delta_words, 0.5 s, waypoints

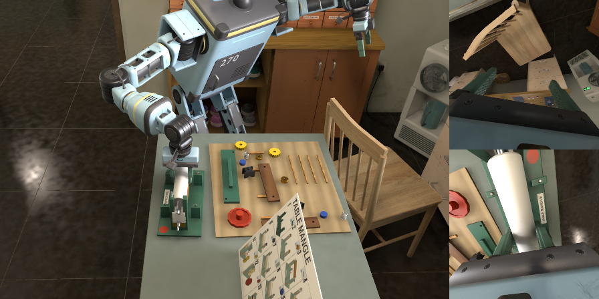R -106 1011 1022, 0 100 -1, -100 0 0, 43. L 600 817 1611, 32 94 -14, 43 -1 90, 110. Base. Camera 1128, 2 65 76, 100 -4 0

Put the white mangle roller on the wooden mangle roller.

R down 6 tipaway 0 close 10 L right 0 B500500500
